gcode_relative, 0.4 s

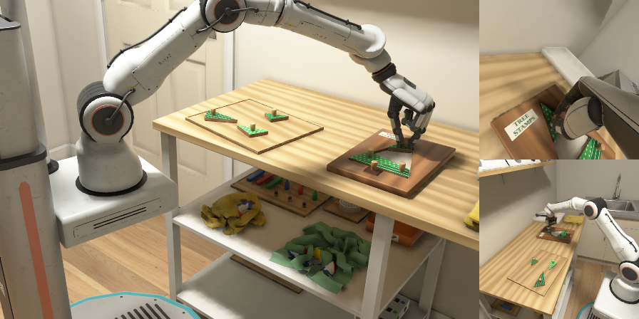R 800 -314 49, 3 0 -100, 56 -83 1, 1, tips 21 50 177, 22 82 179, 9 65 89, -15 61 80, -31 59 72. Camera -398 -1090 639, 55 71 -44, 79 -61 1

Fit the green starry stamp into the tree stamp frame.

G91 G1 X3.4 Y1.0 Z-1.1 A0.0 B0.0 C0.0 S0.2
